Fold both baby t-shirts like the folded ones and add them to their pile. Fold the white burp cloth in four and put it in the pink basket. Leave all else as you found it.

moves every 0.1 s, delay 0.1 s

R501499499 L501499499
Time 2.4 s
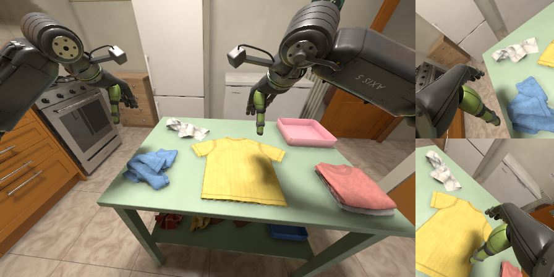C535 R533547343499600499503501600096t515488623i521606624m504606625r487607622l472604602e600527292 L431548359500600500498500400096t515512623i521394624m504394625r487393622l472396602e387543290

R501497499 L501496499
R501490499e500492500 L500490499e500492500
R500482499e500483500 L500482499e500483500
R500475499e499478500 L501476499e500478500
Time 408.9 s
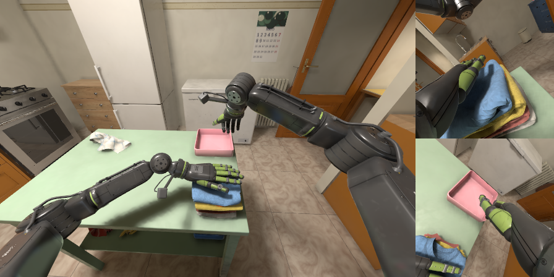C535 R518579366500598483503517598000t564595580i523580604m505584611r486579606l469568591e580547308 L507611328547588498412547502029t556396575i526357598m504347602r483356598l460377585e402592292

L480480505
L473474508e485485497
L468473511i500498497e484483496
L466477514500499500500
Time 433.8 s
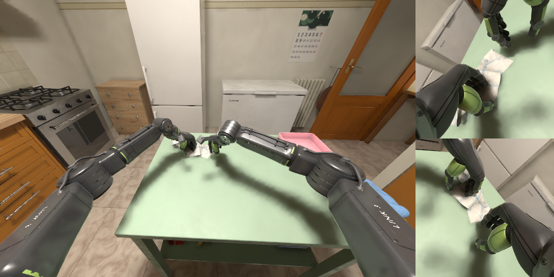C536 R506613378500600501470499595035t515522625i521571626m504571625r487572622l472574610e577568308 L474620392501600501429502430034t515478624i521428625m504429625r488428621l473427609e421575309

L501504500500501500500
L500503499
hold
Lt500499500
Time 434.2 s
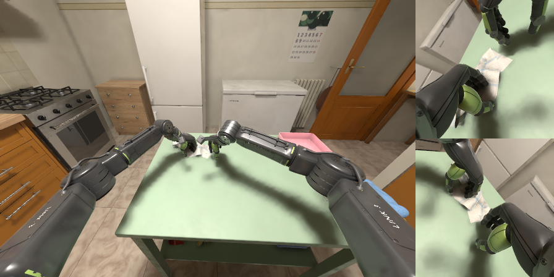C535 R506613378500600502470498595035t515522625i521571626m504571625r487572622l472574610e577568309 L474622393501600501429502430035t515479624i521428625m504429625r488429621l473427609e422575310

R500499500 L500502499t499498500
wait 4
Lt499497500
hold
hold
Lt500493500i500504501m500505500r500505500l500506500
Lt500494500
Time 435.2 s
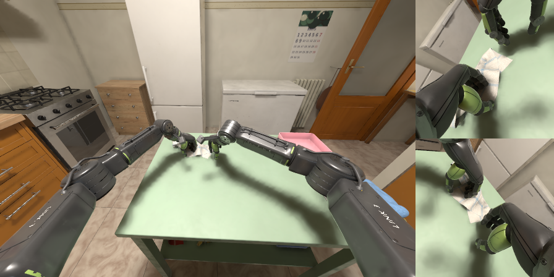C535 R506613378500600502470498595035t515522625i521571626m504571625r487572622l472574610e577568309 L474622393501600501429501430034t515478625i521428625m504429625r488429621l473427609e422575310

Lt500494500i500505500m500505500r500505500
L500501499t500493500i500507500m500505500r500505500l500505500
Li500507500m500505500r500505500
Lt500493500i500506500m500505500r500505500l500504500
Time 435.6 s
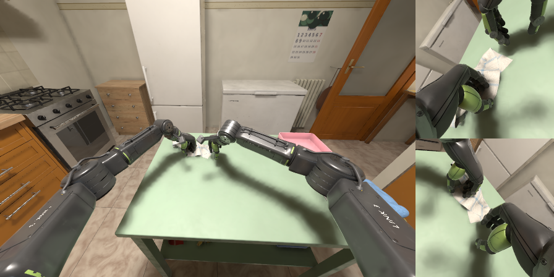C535 R506613378500600502470498595035t515522625i521571626m504571625r487572622l472574610e577568309 L474622393501600501428501430022t515473625i521435626m504436625r488435621l472434609e422575310

L500502498t500492499i500507499m500505500r500505500l500504500
Lt500492499i500507499m500505500r500505500l500504500
Lt501492499i500506500m500505500r500505500l500504500
Li500504500m500505499r500505500l500504500
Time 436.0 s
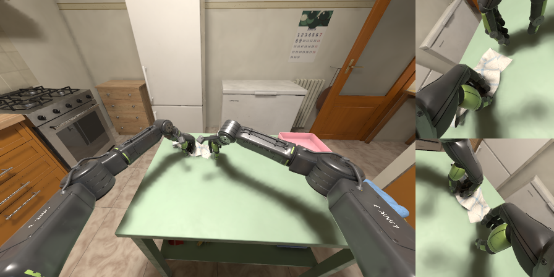C535 R506613378500600502470498595035t515522625i521571626m504571625r487572622l472574610e577568309 L474622393501600501429501430008t514466625i521444625m504442626r488442622l472439609e422575310

L501501499t501494500i500505500m500505500r500505500l500504500
Lt500495500i500506500m500505500r500505500l500504500
Lt500494499m500505500r500505500l500504500
L500502499t500492499i500506498m500506499r500505500l500504500
